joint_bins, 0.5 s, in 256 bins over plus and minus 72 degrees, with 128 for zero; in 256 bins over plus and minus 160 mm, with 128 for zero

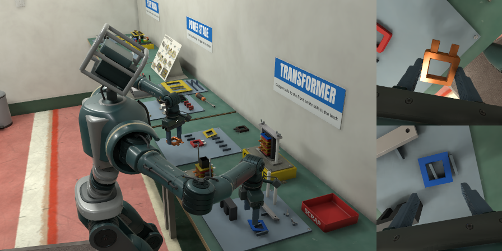R joints 76 71 -86 106 -97 82 -136, 420 -364 877, 0 0 -100, -16 -99 0, 76. L joints 96 69 -107 131 -96 80 -1, 336 260 898, 0 0 -100, -89 -45 0, 57. Torso joints 379. Base. Camera -149 -1358 1776, 29 85 -43, 94 -34 -4

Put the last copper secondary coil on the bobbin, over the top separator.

128 128 128 128 128 128 128 176 131 95 134 131 135 130 94 106 129 128 128 128
